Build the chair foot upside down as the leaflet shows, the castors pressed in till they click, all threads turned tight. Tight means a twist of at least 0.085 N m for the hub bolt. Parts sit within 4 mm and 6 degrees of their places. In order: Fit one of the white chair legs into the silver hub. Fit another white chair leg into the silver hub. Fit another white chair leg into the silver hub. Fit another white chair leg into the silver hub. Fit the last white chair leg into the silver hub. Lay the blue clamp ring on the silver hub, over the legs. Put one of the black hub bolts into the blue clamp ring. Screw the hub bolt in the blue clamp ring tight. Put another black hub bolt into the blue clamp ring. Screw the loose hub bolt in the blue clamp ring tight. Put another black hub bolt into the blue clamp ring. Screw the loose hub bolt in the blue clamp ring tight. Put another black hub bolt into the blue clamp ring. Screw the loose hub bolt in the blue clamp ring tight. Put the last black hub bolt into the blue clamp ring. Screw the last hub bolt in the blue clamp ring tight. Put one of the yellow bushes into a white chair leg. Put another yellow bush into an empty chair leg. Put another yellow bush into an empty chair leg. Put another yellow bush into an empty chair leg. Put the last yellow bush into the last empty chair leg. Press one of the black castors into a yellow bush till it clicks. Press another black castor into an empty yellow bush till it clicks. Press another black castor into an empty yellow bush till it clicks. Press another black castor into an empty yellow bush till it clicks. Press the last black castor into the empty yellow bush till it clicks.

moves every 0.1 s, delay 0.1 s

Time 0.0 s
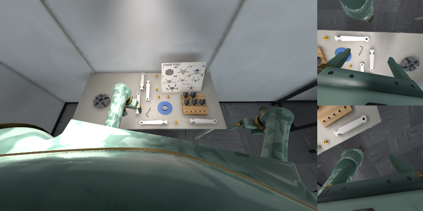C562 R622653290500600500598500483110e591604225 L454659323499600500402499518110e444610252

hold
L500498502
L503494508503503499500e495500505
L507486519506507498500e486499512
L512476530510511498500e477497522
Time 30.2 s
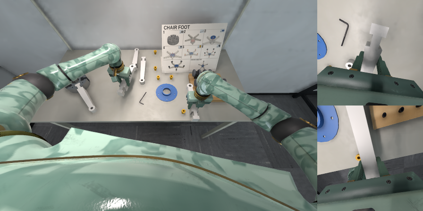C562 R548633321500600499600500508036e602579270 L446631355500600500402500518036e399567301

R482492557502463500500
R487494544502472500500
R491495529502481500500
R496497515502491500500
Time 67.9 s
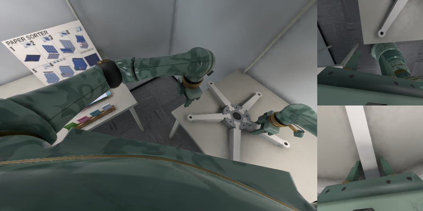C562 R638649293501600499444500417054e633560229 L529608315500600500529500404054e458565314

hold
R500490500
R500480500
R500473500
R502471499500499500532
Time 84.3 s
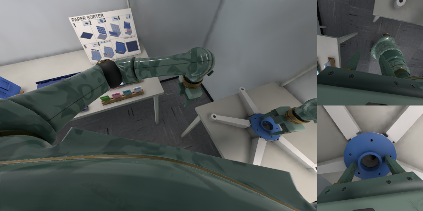C562 R648639294500600500507500400084e634558228 L529608315500600500529500404054e458565314

R500484500
R500482500
R500486499
R500491499
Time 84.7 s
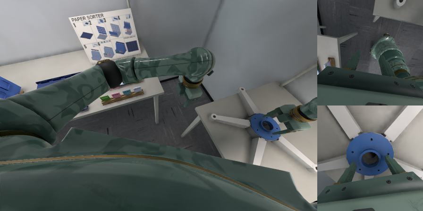C562 R648633294500600500507500400084e635554227 L529608315500600500529500404054e458565314

hold
hold
hold
B499499498
B497496492
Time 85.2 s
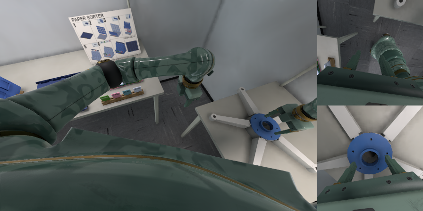C562 R648632294500600500507500400084e635554227 L529608315500600500529500404054e458565314

B494492484
B490487474
B486483465
B482479457
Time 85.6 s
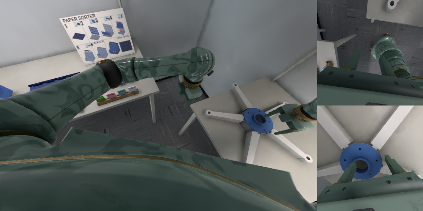C562 R648632294500600500507500400084e635554226 L529608315500600500529500404054e458565314

R500499499 B480475450
B477472444
B474470438
B473468434
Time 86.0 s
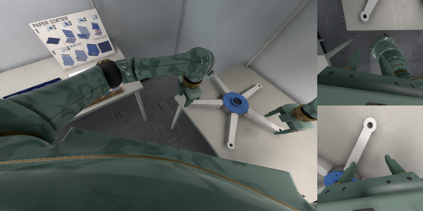C562 R648632294500600500507500400084e634554231 L529608315500600500529500404054e454565314

B472466431
B471466429
B470466429
B470466429
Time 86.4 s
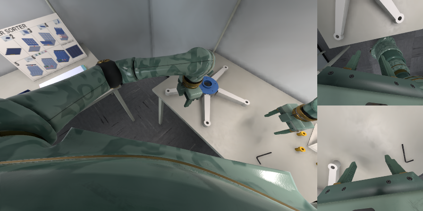C562 R648632294500600500507500400084e635554226 L529608315500600500529500404054e458565314

B471466431
B473468434
B475470439
B477473444
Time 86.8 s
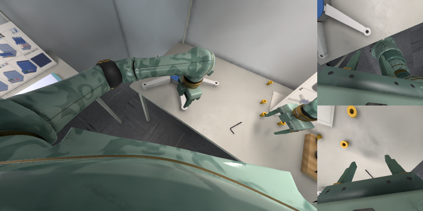C562 R648632294500600500507500400084e635554227 L529608315500600500529500404054e458565314

B480476451
B484480459
B487484468
B490488476
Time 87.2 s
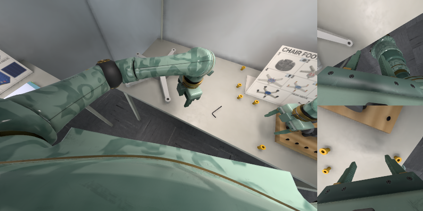C562 R648632294500600500507500400084e634554230 L529608315500600500529500404054e456565315

B494492485
B498496493
B502496493
B506491485
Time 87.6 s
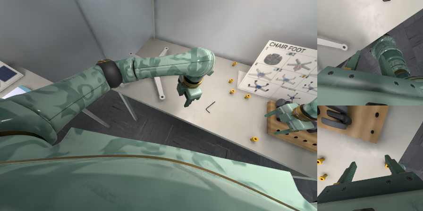C562 R648632294500600500507500400084e635554227 L529608315500600500529500404054e458565314

B511484474
B515477462
B517472453
B520467445
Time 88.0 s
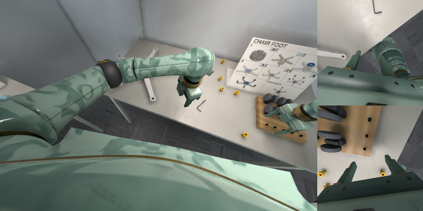C562 R648632294500600500507500400084e635554226 L529608315500600500529500404054e458565314

B523461436
B525458430
B526455426
B527452423
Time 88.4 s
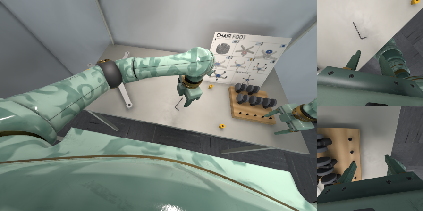C562 R648632294500600500507500400084e632554229 L529608315500600500529500404054e453565311

B527451421
B527452422
B527453422
B526455426
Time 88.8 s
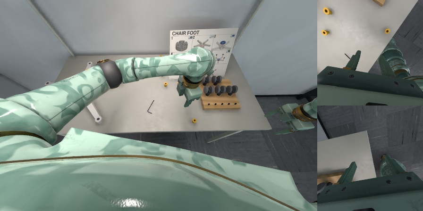C562 R648632294500600500507500400084e635554226 L529608315500600500529500404054e458565314

B524459433
B521463440
B519468447
B516474457
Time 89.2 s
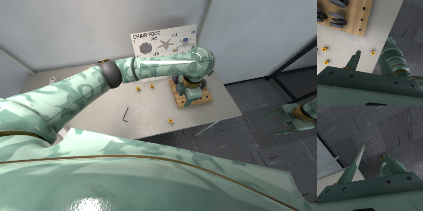C562 R648632294500600500507500400084e635554227 L529608315500600500529500404054e457565314

B513480466
B508487478
B504493489
hold
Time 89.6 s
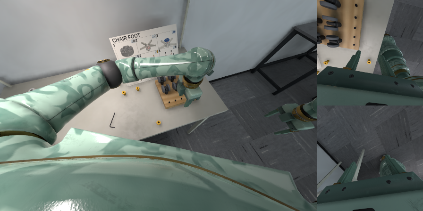C562 R648632294500600500507500400084e635554227 L529608315500600500529500404054e458565314

hold
hold
hold
hold
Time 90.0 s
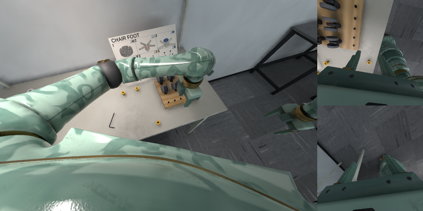C562 R648632294500600500507500400084e635554227 L529608315500600500529500404054e458565314

hold
L498504502500490500470
L497509504500478500500
L495515506500465500500
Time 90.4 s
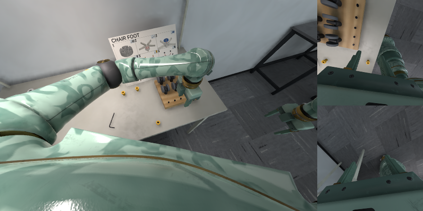C562 R648632294500600500507500400084e635554227 L529609316500600500539500408036e458565314

L494518507500456500500
L493521509500451500500e492507498
L493521509500449500500e493509497
L493522509500448500500
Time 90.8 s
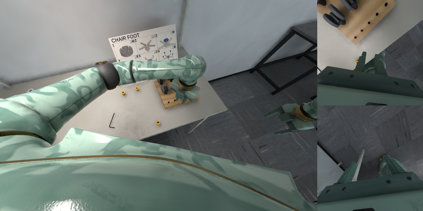C562 R648632294500600500507500400084e635554227 L526618319500600500590500457024e454567313

L493521509500448500500
L493521509500447500500
L494521509500448500500
L494520509500451500500
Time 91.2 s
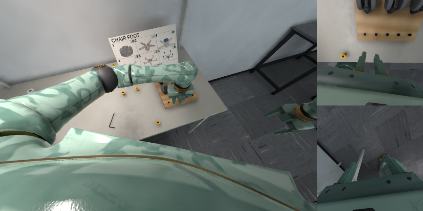C562 R648632294500600500507500400084e635554227 L523627323500600500595500531024e452570312

L494519508500455500500
L495514506500465500500
L497509504500477499500
L498504502500489500500
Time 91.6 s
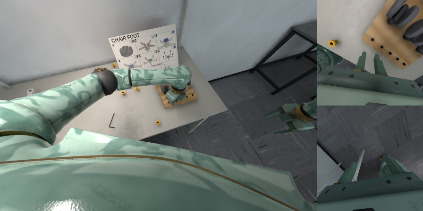C562 R648632294500600500507500400084e635554227 L521633326500600500569500572024e451572311

L499501500500496500500
hold
hold
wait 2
L501500499
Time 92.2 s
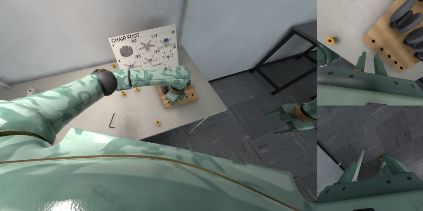C562 R648632294500600500507500400084e635554227 L521634326500600500564500577024e451572311

hold
hold
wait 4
L493505506
L487511512
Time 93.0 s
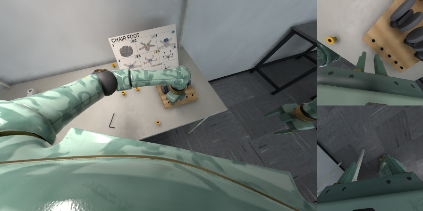C562 R648632294500600500507500400084e635554227 L521634326500600500564500577024e451572311

L486513514
L488512512
L491511508501501500500
L494510505
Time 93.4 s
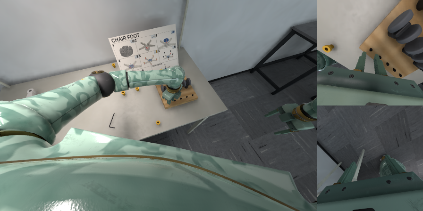C562 R648632294500600500507500400084e635554227 L516639331500600500564500577024e448574310

L497510502
L499510501
L500506500
hold
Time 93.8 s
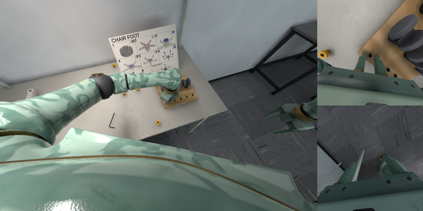C562 R648632294500600500507500400084e635554227 L514644332500600500565500576024e447576309

hold
hold
L500500500500500500476
hold
